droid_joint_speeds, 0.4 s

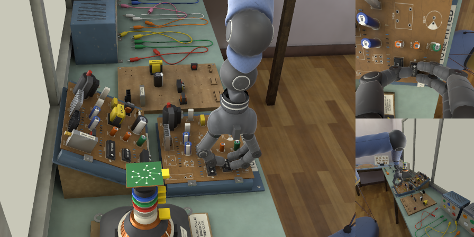R joints 104 5 -112 108 -66 7 -4, 611 149 805, 0 0 -100, -96 -28 0, 8, tips 0 -17 159, 15 14 160, -15 14 161. Torso joints 604. Base. Camera 623 946 1591, 11 -76 -64, -99 -16 3

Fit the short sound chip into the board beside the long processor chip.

[-0.03, -0.01, -0.02, -0.03, 0.01, -0.02, -0.02, 1.00, 0.000, 0.000, 0.000, 0.000, -0.003, -0.003, 0.000, 0.000, 0.000, -0.002, 0.000, 0.000, 0.000]
